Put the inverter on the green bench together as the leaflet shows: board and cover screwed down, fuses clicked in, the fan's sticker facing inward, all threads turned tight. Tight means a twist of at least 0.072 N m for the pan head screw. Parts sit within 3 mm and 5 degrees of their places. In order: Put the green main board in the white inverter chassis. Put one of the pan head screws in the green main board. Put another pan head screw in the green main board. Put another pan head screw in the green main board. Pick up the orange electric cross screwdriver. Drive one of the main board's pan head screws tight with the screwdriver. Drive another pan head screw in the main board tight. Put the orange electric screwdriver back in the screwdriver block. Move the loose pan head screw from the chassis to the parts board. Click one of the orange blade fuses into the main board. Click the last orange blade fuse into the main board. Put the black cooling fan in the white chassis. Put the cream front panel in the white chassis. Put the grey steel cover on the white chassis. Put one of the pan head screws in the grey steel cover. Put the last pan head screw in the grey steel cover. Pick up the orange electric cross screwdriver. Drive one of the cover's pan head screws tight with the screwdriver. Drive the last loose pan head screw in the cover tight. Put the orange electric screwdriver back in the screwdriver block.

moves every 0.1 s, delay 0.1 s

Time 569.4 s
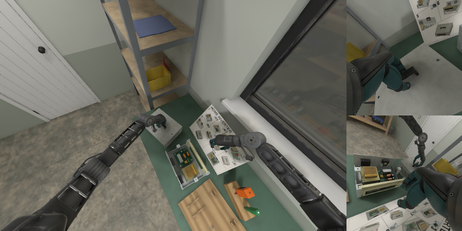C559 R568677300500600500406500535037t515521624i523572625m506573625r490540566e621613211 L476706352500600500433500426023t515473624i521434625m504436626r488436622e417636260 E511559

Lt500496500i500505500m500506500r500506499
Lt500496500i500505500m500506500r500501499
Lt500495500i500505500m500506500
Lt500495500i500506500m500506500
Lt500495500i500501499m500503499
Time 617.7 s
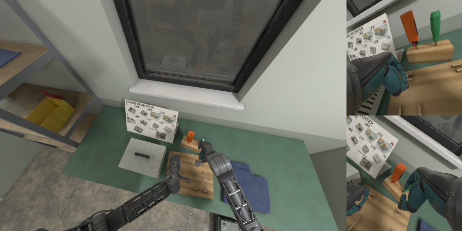C558 R539674294486599495507506600011t518529606i518565608m506544574r490540566e583645192 L510715288522596519516515402000t518462606i519449608m506456565r490458558e427648209 E511559

R490496506495514507500 L506478511510495486500
R488496506496514507500 L506478512510495486500
R488496506496515508500e486503510 L506478511510495486500
R489496506496514508500e495500513 L507478511511495486500
R490495507496514507500e499499514 L507479511511495486500
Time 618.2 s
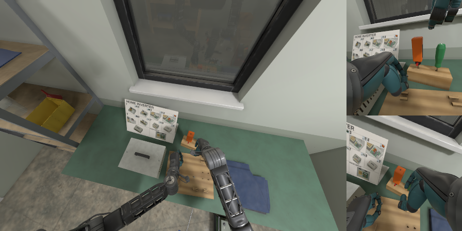C558 R533672297470595492532518593011t518529606i518565608m506544574r490540566e573647196 L514702294542582538530527409000t518462606i519449608m506456565r490458558e426648207 E511559

R489496506496514507500e499499514 L507479511510495486500
R488496506496514508500e499499513 L507479511510495486500
R489496505495514508500e499499513 L507478511510495486500
R489496506495514508500e499498513 L507479512510495486500i501503497
R489496506496514508500e499498512 L507480512510495486500
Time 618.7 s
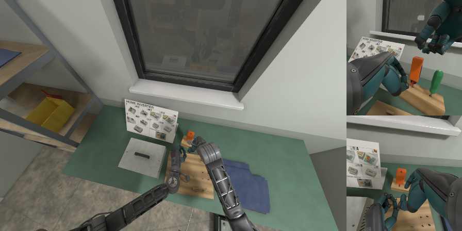C558 R526669300455589494551531580011t518529606i518565608m506544574r490540566e572647203 L519690301556560557546535418000t518462606i519449608m506456565r490458558e428648208 E511559

R491497505497512506500e499499509 L506483509508496488500t499498500
R494498503498508504500e499499507 L505487507506497491500
R496498501498504503500e499499504 L503493504503498495500
hold
R500500500500500500500
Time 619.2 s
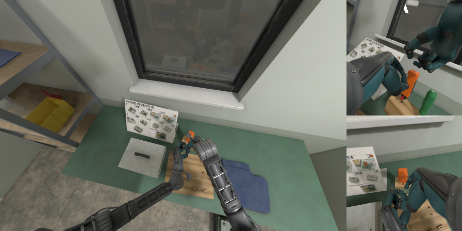C558 R522668303446584498561541568011t518529606i518565608m506544574r490540566e571646208 L521681306561541568558535426000t518462606i520448607m506456565r490458558e431649212 E511559

hold
B499500500
B490500500
B477500500
B467500500
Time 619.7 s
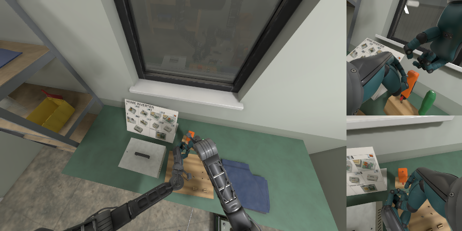C558 R522667302446584498561541568011t518529606i518565608m506544574r490540566e571646208 L521681305561541568558536427000t518462606i520448607m506456565r490458558e431649212 E511559

B468500500
B481500500
L500499503501500500500
hold
hold
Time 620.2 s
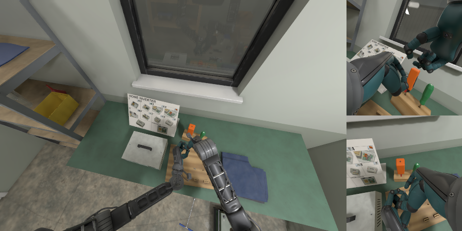C559 R522673303446584501564541565011t518529606i518565608m506544574r490540566e567651206 L522686307564541565554536424000t518462606i520448607m506456565r490458558e428653217 E511559

hold
hold
hold
R500501500 L500501500
R500505500e500505500 L500505500e500505500
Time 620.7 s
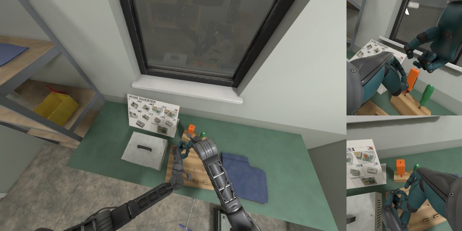C559 R522673303446584501564541565011t518529606i518565608m506544574r490540566e567651206 L522686306564541565554536424000t518462606i520448607m506456565r490458558e428654217 E511559

R500512500e500512500 L500512500e500512500
R500519500e500519500 L500519500e500519500
R500524500e500522499 L500524500e501521501
R500526500e500522498 L500525500e501522501
R500525500e500521499 L500524500e501521501
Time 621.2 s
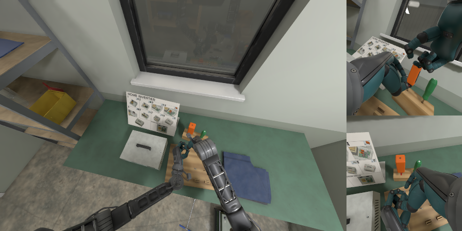C559 R519674300446584499562541567011t518529606i518565608m506544574r490540566e567650204 L519687303563541567556536425000t518462606i520448607m506456565r490458558e427652211 E511559

R500522500e500521499 L500522500e500521500
R500520500e500521500 L500520500e500521500
R500520500e500521500 L500521500e500521500
R500521500e500521500 L500522500e500521500
R500520500e500521500 L500520500e500521500
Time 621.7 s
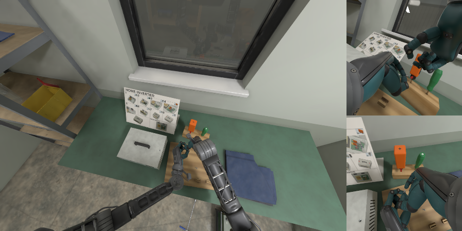C559 R517673301446584500563541566011t518529606i518565608m506544574r490540566e563649204 L516687304563541566556536425000t518462606i520448607m506456565r490458558e424651213 E511559

R500519500e500521500 L500519500e499521499
R500517500e500521501 L500518500e499521499
R500514500e500519502 L500514500e499520498
Le499511499
L500501500
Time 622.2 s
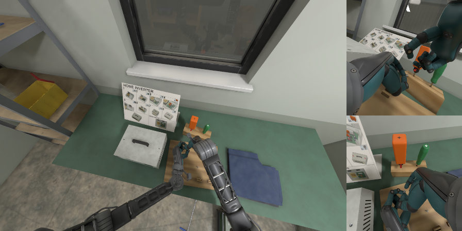C558 R522672301446584499562541567011t518529606i518565608m506544574r490540566e570650205 L522686304562541567557536426000t518462606i520448607m506456565r490458558e431652211 E511559

hold
hold
hold
R501511500e509499499 L500503499
R501520501e516497500 L499504499
R502516501e512498500 L500503499
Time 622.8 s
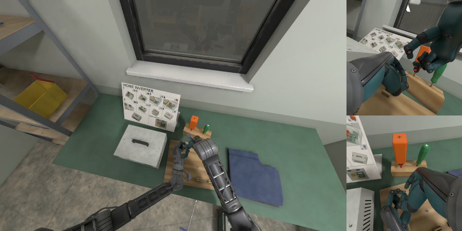C558 R522673301446584499562541567011t518529606i518565608m506544574r490540566e572650205 L522685304562541567557536426000t518462606i520448607m506456565r490458558e431652211 E511559

Re504499499
hold
hold
hold
R501505501501501497500t500502500i500498500
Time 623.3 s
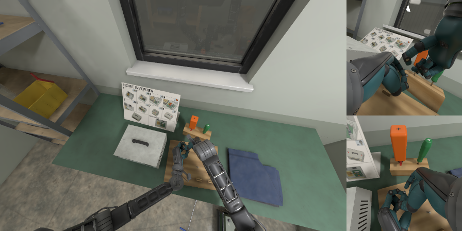C558 R522677301446584499562541567011t518529606i518565608m506544574r490540566e575649205 L522686304562541567557536426000t518462606i520448607m506456565r490458558e431652211 E511559

R502510501501501495500t500507498i500494498m500500498r500500498
R502512501501500494500t500503499i500498499m499500500r500500499
R502511502501500494500t501507497i501494497m500500498r500500498
R501509502t500498501i500499501m500500501r500500501
R499506501t500502499i500495499m500500499r500500499
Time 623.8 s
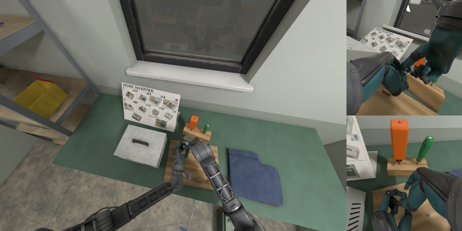C558 R524682302453588501566534567001t518535604i519560605m506544572r490540565e574649206 L522686304562541567557536426000t518462606i520448607m506456565r490458558e431652211 E511559

R498504499t499496502i499503502m500500502r500500501
R499502499r500500501
hold
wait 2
R501501501
hold
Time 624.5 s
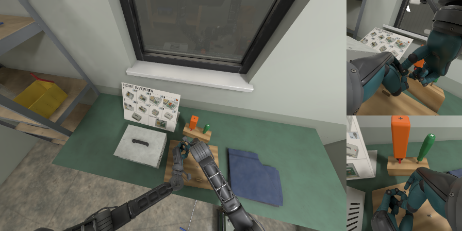C558 R523684302453589501566534567006t517532606i518562608m506544574r490540566e574649205 L522686304562541567557536426000t518462606i520448607m506456565r490458558e431652211 E511559

R501501501
hold
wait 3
Rt500505500i500495500
hold
hold
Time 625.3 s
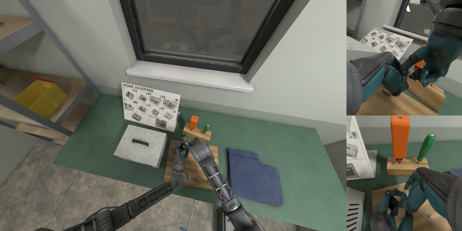C558 R524684302453589501566534567005t517532606i518561608m506544574r490540566e574649205 L522686304562541567557536426000t518462606i520448607m506456565r490458558e431652211 E511559

Ri500495500
Rt500498500
Rt500496500i500495500
Rt500499499i500499499
Rt501503499i501497498m500500498r500500498 Lt501498499i501504497
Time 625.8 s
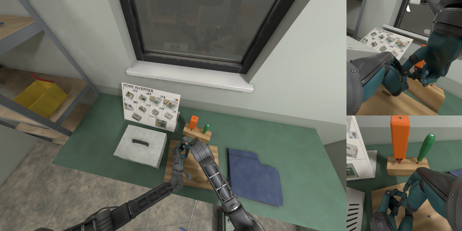C558 R524684302453589501566534567000t517534606i519555608m506543574r490540566e574649205 L522686304562541567557536426000t517462606i520448607m506456565r490458558e431652211 E511559

Rt501506498i501496497m500500497r500500497
Rt501505498m500500497 Lr500500499
Rt501506498i501494497m500500497r500500497
Rm500500497r500500497
Rm500500497
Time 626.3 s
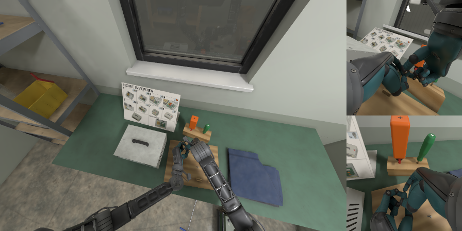C558 R524684302453588501566534567000t518535606i519555608m506544571r490540563e574649205 L521686304562541567557536426000t518462606i520448607m506456565r490458557e431652211 E511559

Rm500500497r500500497
hold
Rm500500497r500501497 Lt500499500i500502499
Lt500501500i500501500
Rm500500497r500501498 Lt500502500i500498500
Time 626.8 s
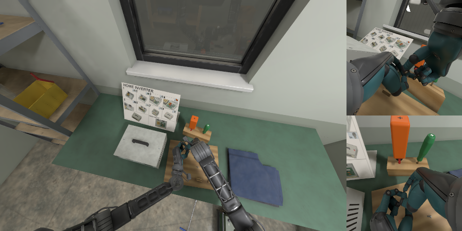C558 R524684302453588501566534567000t518536606i519555608m507544566r490541558e574649205 L521686304562541567557536426000t518462606i520448607m506456565r490458557e431652211 E511559

Lt500505501i500495500
Lt500506501i499490500m500500502r500501502
Rm500501499r500502499 Lt500503500i499490500m500501505r500501505
Li498494500m500501507r500501506
Li499499501r500501505
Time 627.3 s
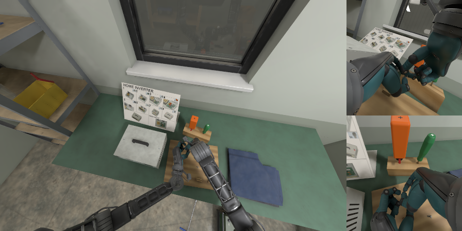C558 R524684302453588501566534567000t518535606i519554608m507544563r490542556e574649205 L522686304562541567557536426005t518468607i519439607m506456567r490459559e431652211 E511559

Li499501500m500500504r500501504
Lt500501500i500501500
hold
hold
L496498496
L493496493
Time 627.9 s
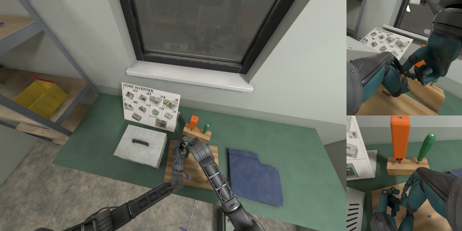C558 R524684302453589501566534567000t518535606i519554608m507545563r490543555e574649205 L522686304562541567557536426005t518468606i518438608m506457574r490460566e431652211 E511559

L491495491
L492495492
L495497495
hold
hold
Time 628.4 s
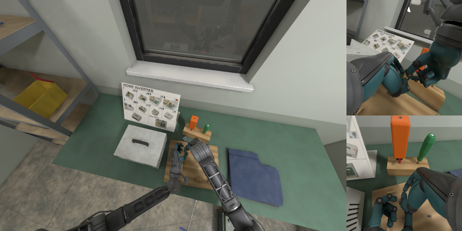C558 R524684302453588501566534567000t518535606i519554608m507545563r490543555e574649205 L518684300562541567557536426005t518468606i518438608m506457574r490460566e426652208 E511559

hold
hold
L493495493t500507501i499494500
Rt500507497 L485490487500501501500
L480486488501505505500
L480483495503510508500t500501500
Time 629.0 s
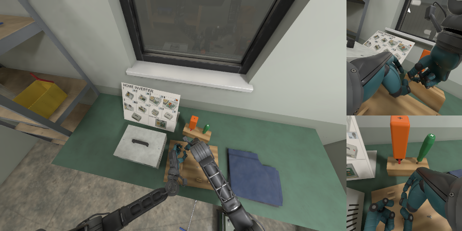C558 R524684302453589501566534567000t518535606i519554608m507545563r490543555e574649205 L515682297562541567556536426013t518473607i518434608m506457574r490460566e422651205 E511559

R495498500501497498500 L481482502503513510500
R489496499503492497500 L481483505503514511500
R482494497504488496500 L481484507504514512500
R478494496505485495500 L482486508504514512500
R476493497505484494500 L482489511504515511500
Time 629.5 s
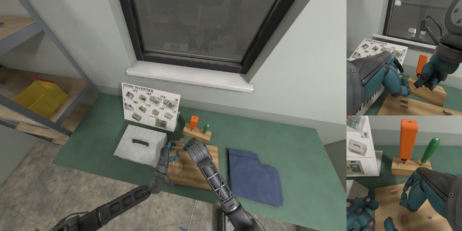C558 R520683301457590499560529575000t517536607i519554608m507545563r490543555e574649206 L505673297567550555531548418015t518474607i517432608m506457574r490460566e403646208 E511559

R477492497505483494500e503497510 L481493512504515511500
R476492497505483494500e503497511 L480495514504514512500
R477493496505484494500e502497510 L481497515504514512500
R476493496505484495500 L481498516503515512500
R476492496505483495500 L480498516503515511500
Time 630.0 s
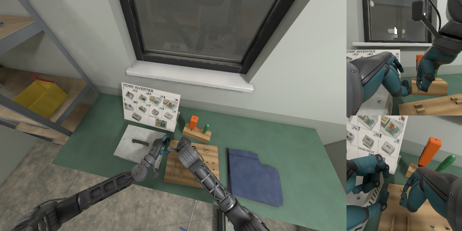C558 R507679299468595497537515592000t517536607i519554608m507545563r490543555e575648211 L495670303567562541497557418015t518474607i517432608m506457574r490460566e385635220 E511559

R476492496505483495500 L480498516503514511500
R477493496505484494500 L480499515504514512500
R476493496505484494500 L480498515504514512500
R476493496505483495500 L480498516503515512500
R476493496505483495500 L481498516503515512500
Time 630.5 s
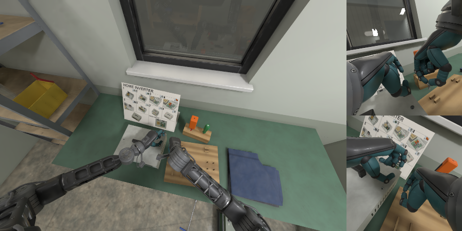C558 R495675297480598498508504600000t517536607i519554608m507545563r490543555e573646217 L484669311562574528463558427015t518474607i517432608m506457574r490460566e374621233 E511559

R477493496505484495500 L481498516503514512500
R476492495505484495500 L481499515503514511500
R477493495505484495500 L480499516504514511500
R481494496504486495500e497494514 L481498515504515512500
R486496498503490496500e498495512 L482498515503515512500
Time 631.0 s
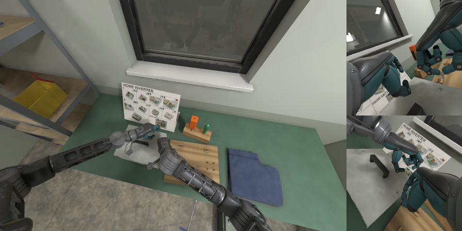C558 R483671294489599503478495597000t517536607i519554608m507545563r490543555e571644223 L473668319550585517435551444015t518474607i517432608m506457574r490460566e369607245 E511559

R492497500502494498500 L481498516503514512500
L482499515503514512500
R500500499 L485499512503512510500
L489499509502508507500
L493499505501504504500
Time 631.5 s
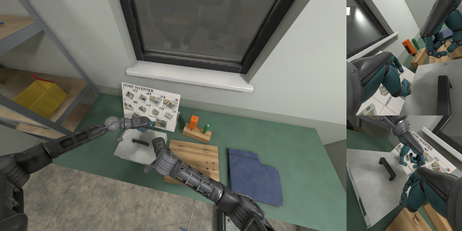C558 R479670294493600505467493594000t517536607i519554608m507545563r490543555e570643227 L463667326535593512414537466015t518474607i517432608m506457574r490460566e370601252 E511559

hold
hold
hold
hold
R502503504
R504507507500501501500t501507495
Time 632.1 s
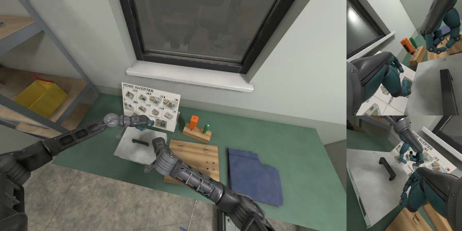C558 R479670294493600505468493594000t517536607i519554608m507545563r490543555e570643227 L461667327532594511411534469015t518474607i517432608m506457574r490460566e370600253 E511559

R504508507
R502508504
R501507502
R500507500
R500504500
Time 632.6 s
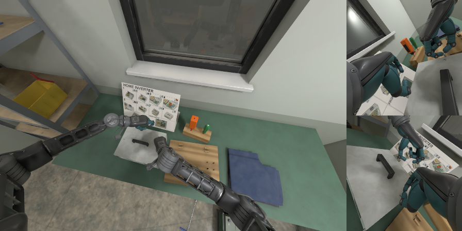C558 R480674297492600505468493595000t518536606i519555608m507545563r490543555e571643226 L461667327532594511411534469015t518474607i517432608m506457574r490460566e370600253 E511559

hold
hold
hold
hold
R500501501502500501500
R500502501503500502500
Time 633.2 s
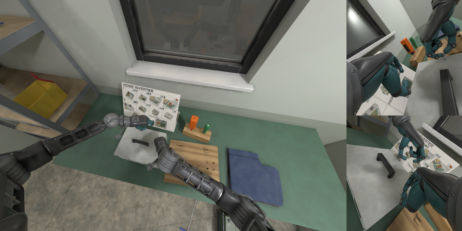C558 R480675297492600505469492595000t518536606i519555608m507545563r490543555e571643226 L461667327532594511411534469015t518474607i517432608m506457574r490460566e370600253 E511559

R500503501504500503500
R500502502504500502500
R500501502503500501500
hold
hold
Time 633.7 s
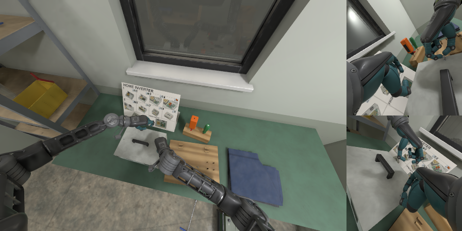C558 R480676298489599511469486594000t518536606i519555608m507545563r490543555e572644224 L461667327532594511411534469015t518474607i517432608m506457574r490460566e370600253 E511559

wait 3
R499501500
hold
R500501500t501506497
R500501500
hold
R500501500
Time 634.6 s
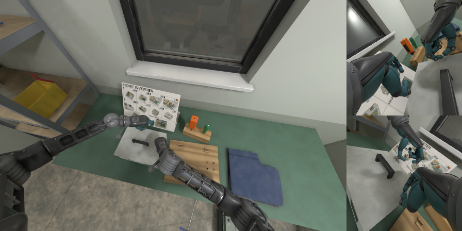C558 R480676298489599511469486594000t518536606i519554608m507545563r490543555e572644224 L461667327532594511411534469015t518474607i517432608m506457574r490460566e370600253 E511559

R500501500
R500502500
hold
R500501500
hold
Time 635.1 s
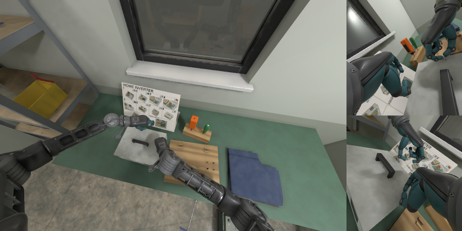C558 R480677298489599511469486594000t518536606i519554608m507545563r490543555e572644223 L461667327532594511411534469015t518474607i517432608m506457574r490460566e370600253 E511559

R500501500
R500501500
R500501500
R500501500
hold
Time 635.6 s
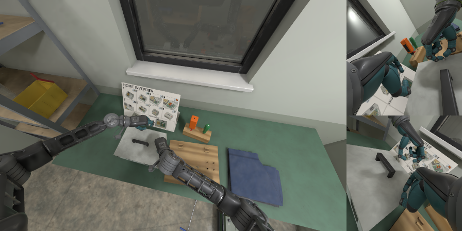C558 R480678298489599511469486594000t518536606i519554608m507545563r490543555e572644223 L461667327532594511411534469015t518474607i517432608m506457574r490460566e370600253 E511559

R500501500
R500501500
R500502500
hold
R500500500
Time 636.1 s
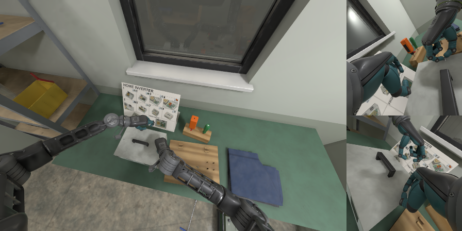C558 R480678298489599511469486594000t518535606i519554608m507545563r490543555e572644223 L461667327532594511411534469015t518474607i517432608m506457574r490460566e370600253 E511559

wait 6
Rt500503499i500497499
Rt500499500i500501500
R500499501t500497500i500503500
Rt500496500i500505500
hold
Rt500501500i499504500m500499505r500498504
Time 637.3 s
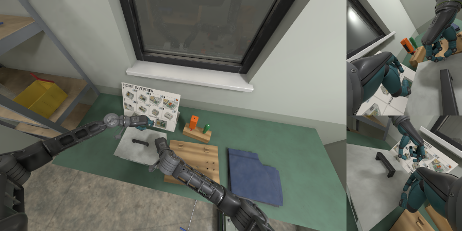C558 R480678298489599512469485594003t517532606i519557608m507545563r490543555e572644223 L461667327532594511411534469015t518474607i517432608m506457574r490460566e370600253 E511559

Rm500498507r500497506
Rm500498508r500498507
Rm500500506r500499506
Rm500500502r500500504
Rm500500502r500500503
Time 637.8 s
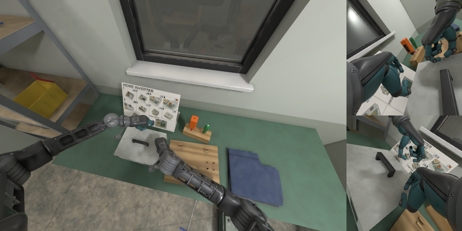C558 R480678298489599511469486594003t517533606i518561608m507542571r490540563e572644223 L461667327532594511411534469015t518474607i517432608m506457574r490460566e370600253 E511559

R500499500m500501502
R500496500
R500492500
R500487500
R500484500
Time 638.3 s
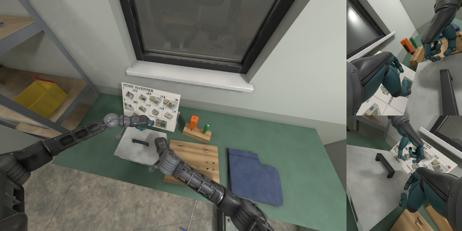C558 R480677298489599511469485594004t517533606i518561608m507544574r490540566e572644223 L461667327532594511411534469015t518474607i517432608m506457574r490460566e370600253 E511559

R500482500
R500486501
hold
R500499500
hold
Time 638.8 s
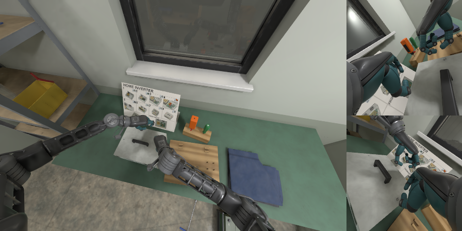C558 R480669298489599512469485594004t517533606i518561608m507544574r490540566e572643225 L461667327532594511411534469015t518474607i517432608m506457574r490460566e370600253 E511559

hold
R501499500t500499500i500501499 L500499498
R506493500500501500500t500496500i500504499 L501495490
R515488499499503500500 L501490479
R532488498498507500500 L502484466
R547492497498510499500e528498488 L502480458
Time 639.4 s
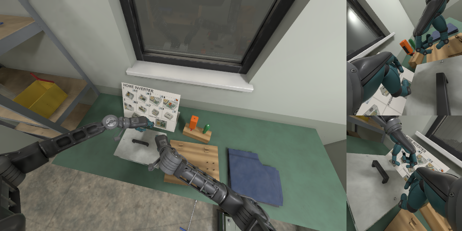C558 R483667298489599511471486595009t517530606i518564607m507544574r490540566e573643225 L462665323532594511411534469015t518474607i517432608m506457574r490460566e368598251 E511559

R554494497498512498500e532496486 L503479454
R555494498497512498500 L503479455
R555493498497512499500 L503482463
R555493497497512499500 L503487473
R556493497497512498500 L502493486
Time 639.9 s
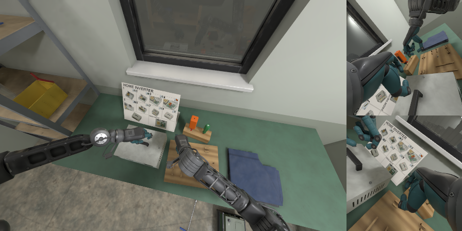C558 R510663297492599509491490599010t517530606i518565607m507544574r490540566e589641217 L463655301532594512411534469015t518474607i517432608m506457574r490460566e359583241 E511559

R555493498497512498500e529488485 L500497495
R554494498498512498500e529486485
R555494498498512498500
R555494497497512498500
R555493497497512499500
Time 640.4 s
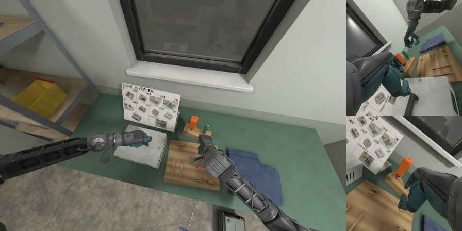C558 R540659295496600506513495599010t517530606i518565607m507544574r490540566e604635208 L464653297532594511411534470015t518474607i517432608m506457574r490460566e359581239 E511559

R555493498497512499500
R553493498497511498500
R544494498498509498500e519483489
R533496498498507499500e515486492
R518498499499504499500 L500500500
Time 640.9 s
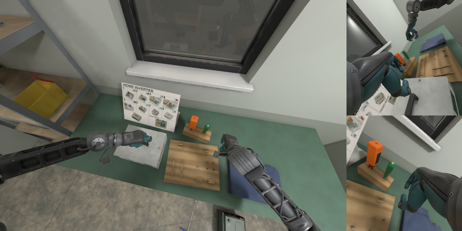C558 R568656294499600501532499595010t517530606i518565607m507544574r490540566e616626199 L464653297532594511411534469015t518474607i517432608m506457574r490460566e359581239 E511559

hold
hold
hold
hold
R500500500 L502500501500500499500
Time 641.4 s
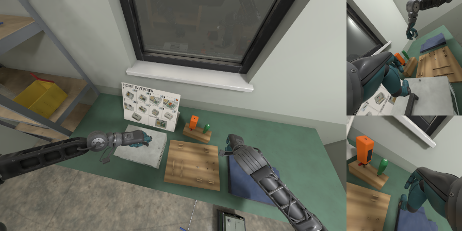C558 R573655294500600501536499593010t517530606i518565607m507544574r490540566e618624198 L464653297532594511411534469015t518474607i517432608m506457574r490460566e359581239 E511559

L506500502501500497500
L512500504502499495500
L518499506503498494500
L523499507503498492500
L528499509504497490500
